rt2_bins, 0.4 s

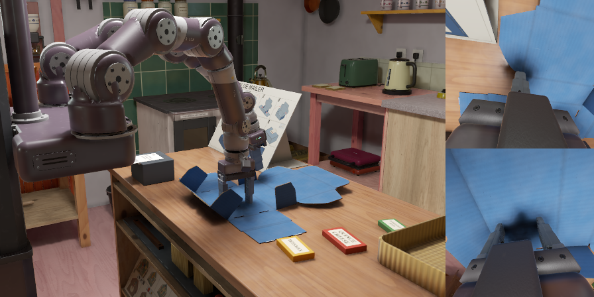R 462 -30 15, 0 0 -100, 100 -6 0, 70. L 625 104 57, 24 -4 -97, -6 -100 2, 0. Base. Camera -184 -1110 516, 47 84 -26, 87 -49 -1

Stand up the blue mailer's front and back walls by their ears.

0 128 128 128 128 128 128 65 110 129 147 128 129 128 255 128 128 128
